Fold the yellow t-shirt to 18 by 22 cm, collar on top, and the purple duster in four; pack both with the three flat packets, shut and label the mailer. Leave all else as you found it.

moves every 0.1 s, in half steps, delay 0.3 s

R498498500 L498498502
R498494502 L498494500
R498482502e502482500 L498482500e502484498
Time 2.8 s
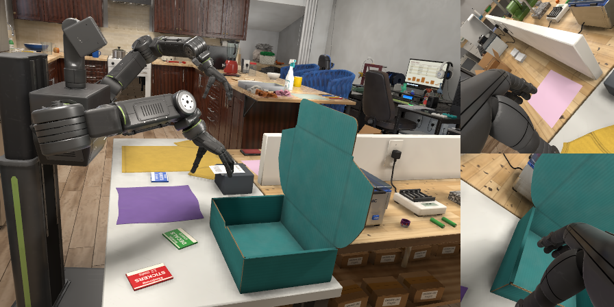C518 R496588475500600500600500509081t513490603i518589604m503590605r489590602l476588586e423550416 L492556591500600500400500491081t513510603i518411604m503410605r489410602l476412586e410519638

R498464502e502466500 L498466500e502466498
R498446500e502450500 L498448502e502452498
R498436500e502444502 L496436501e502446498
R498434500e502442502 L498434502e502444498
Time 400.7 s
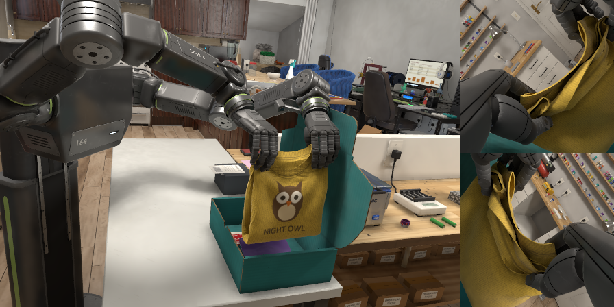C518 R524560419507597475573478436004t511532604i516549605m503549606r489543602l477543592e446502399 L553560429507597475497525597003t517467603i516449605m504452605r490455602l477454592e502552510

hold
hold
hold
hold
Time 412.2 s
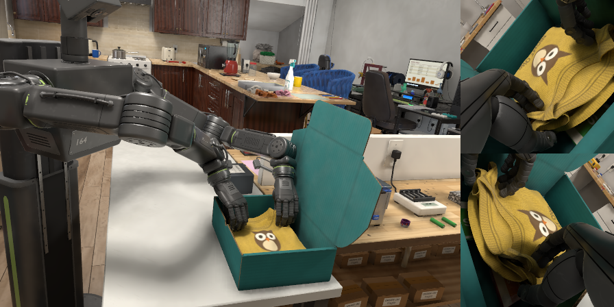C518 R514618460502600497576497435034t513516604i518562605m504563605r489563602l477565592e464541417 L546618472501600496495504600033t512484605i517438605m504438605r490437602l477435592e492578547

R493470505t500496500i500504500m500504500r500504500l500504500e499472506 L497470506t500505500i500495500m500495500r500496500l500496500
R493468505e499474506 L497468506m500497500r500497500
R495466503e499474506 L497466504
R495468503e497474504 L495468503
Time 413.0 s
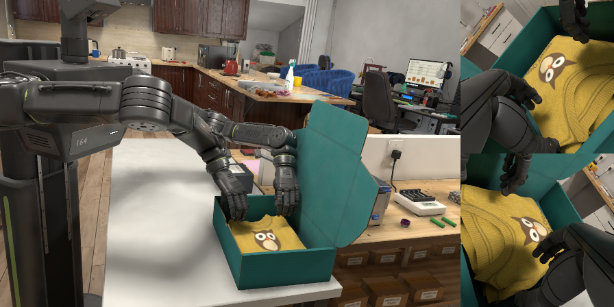C518 R513610462501600497576497435047t513510605i518569605m504569605r489570602l476572592e463532418 L546610474501600496495504600048t512491605i518430606m503430605r490430602l476429592e493575550

hold
hold
R499482496 L491482496
R499462494e495472495 L483464493e507480505
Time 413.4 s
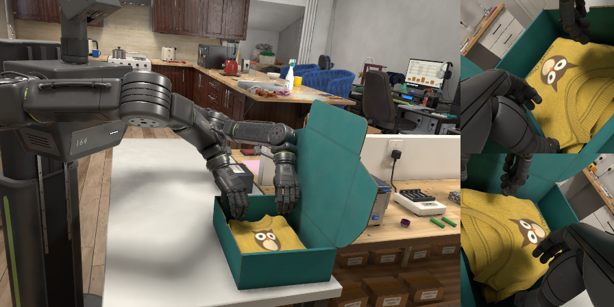C518 R513609462501600497576497435048t513509605i518569605m504569605r489570602l476572592e463532418 L546609474501600496495504600048t512491605i518430606m503430605r490430602l476429592e493575550

R500436488e490452490 L473442491500498502500e510466514
R501418482500498500500e485440485 L467430490501494504500e509462516
R501412472498494498500 L462430495500486508500e508460522
R503412462498492498500 L461434501500478512500e502460531
R503416450499488496500e467436457 L460442509499474516500e498464534
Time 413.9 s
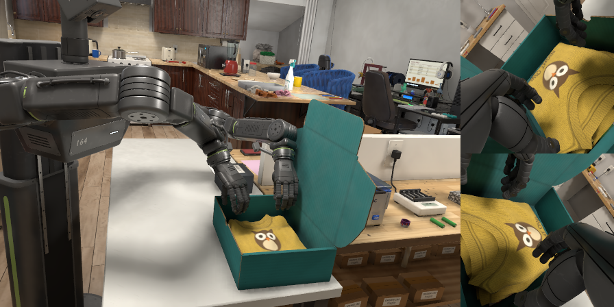C518 R513602461501600497576497435048t513509605i518569605m504570605r489570602l476572592e462525416 L543603473501600496494504600048t512491605i518430606m503430605r490430602l476429592e494571552

R502420443499488496500e460422462 L458448517499472516500
R502426437497488493500e453414469 L461454523499470518500
R502430437497488493500e451424468 L462460528499470518500l500499500
R501434441497488495500e454442463 L468466529497470518500
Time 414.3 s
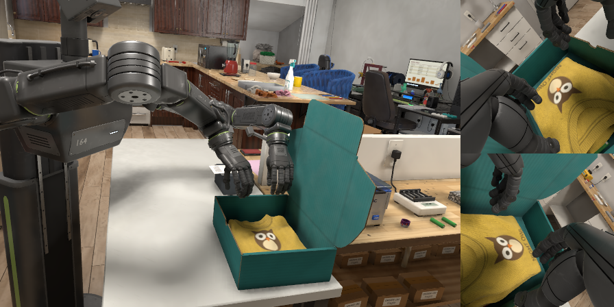C518 R514590456503600496578496438048t513509605i518569605m504570605r489570602l476572592e458518411 L538594473496600496484503599048t512491605i518430606m503430605r490430602l476429592e495566556

R500438445497488495500t500499500i500501500m500501500r501501500e459460460 L474472528495470517500m500499500r500499500
R501440451497488495500e463470460 L479476527491472515500
R500444455497490493500i500501500l501501500e466476463 L481480527487472514500t500501500i500499500
R500444457495490493500r500501500e468478465 L480482529485472514500r500499500
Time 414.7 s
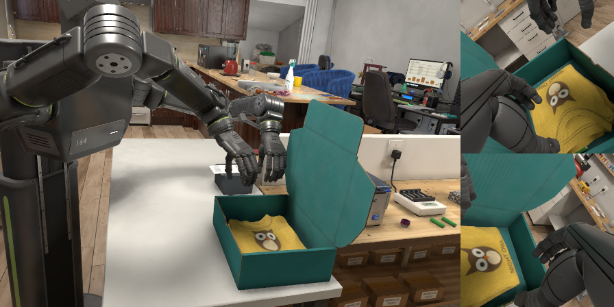C518 R515577445507600495583492444048t513509605i518569605m504570605r489570602l476572592e449503404 L531586478486599493465502594048t512491605i518430606m503430605r490430602l476428592e492562564

R500446459495490493500t500499500i500501500m500501500e467480467 L480482529485472514500m500499500r500499500l500499500
R500446459495490495500 L480484529483472513500i500499500
R500446457495490495500t500499500i500501500m500501500r500501500l500501500 L483484527483472513500t500501500i500499500m500499500r500499500
R500448459497490495500t500499500m500501500 L483486527483472513500i500499500
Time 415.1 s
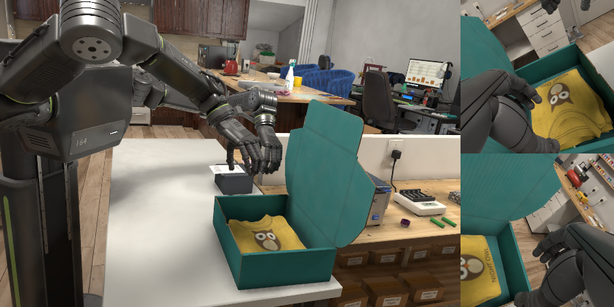C518 R516568437511599494586488450049t513508605i518570605m503570605r490571602l477573592e443499398 L528583482480597483450504587049t512492605i518430606m503430605r490429602l476428592e487560572

R499448461497490493500t500499500i500501500m500501500r500501500 L483486527483472513500t500502500i500499500m500499500r500499500l501499500
R499450461495490493500t500499500 L483486527484472511500
R499452461495490493500t500499500i500501500m500501500r500501500l500501500 L483488527486472512500i500499500m500499500r500499500
R501452464495492493500t500499500i500501500 L483488527486472512500
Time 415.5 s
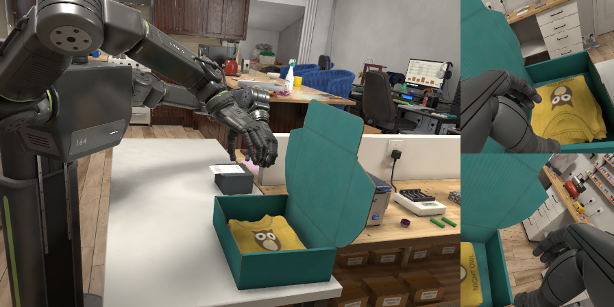C518 R516560431513599492588485455051t513508605i518571605m503571605r490572602l477574592e438497393 L526581486477593473438508578051t512492605i518429606m503429605r490428602l476427592e482559578

R501454464495492493500t500499500i500501500m500501500r500501500e470490478 L483488527483472513500i500499500m500499500r500499500l500499500
R500454465495490493500t500499500i500501500e471490480 L482490529483472513500i500499500r500499500
R498456465495490493500t500498500i500501500m500501500r500501500l500501500e471492480 L484490530483472513500t500501500i500499500m500499500r500499500
R498458467497490493500t500499500m500501500 L484492530483472513500i500499500m500499500r500499500
